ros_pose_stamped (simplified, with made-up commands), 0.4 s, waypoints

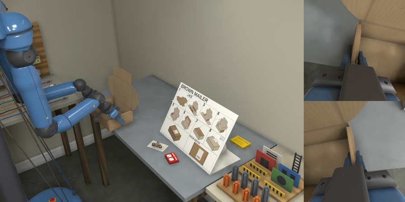R 524 -116 837, 53 1 -84, 2 -100 0, 13. L 519 109 837, 53 1 -85, 2 -100 0, 25. Base. Camera -142 -1490 1803, 47 73 -49, 82 -57 -6
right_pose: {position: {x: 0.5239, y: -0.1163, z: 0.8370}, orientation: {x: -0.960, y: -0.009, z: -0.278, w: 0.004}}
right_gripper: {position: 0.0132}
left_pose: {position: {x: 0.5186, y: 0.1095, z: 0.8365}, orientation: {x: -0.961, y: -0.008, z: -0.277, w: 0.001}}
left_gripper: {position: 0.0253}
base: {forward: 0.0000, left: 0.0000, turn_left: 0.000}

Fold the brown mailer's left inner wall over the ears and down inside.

right_pose: {position: {x: 0.5239, y: -0.1154, z: 0.8349}, orientation: {x: -0.961, y: -0.011, z: -0.276, w: 0.006}}
right_gripper: {position: 0.0078}
left_pose: {position: {x: 0.5192, y: 0.1111, z: 0.8364}, orientation: {x: -0.961, y: -0.011, z: -0.277, w: 0.003}}
left_gripper: {position: 0.0126}
base: {forward: 0.0001, left: 0.0001, turn_left: 0.000}
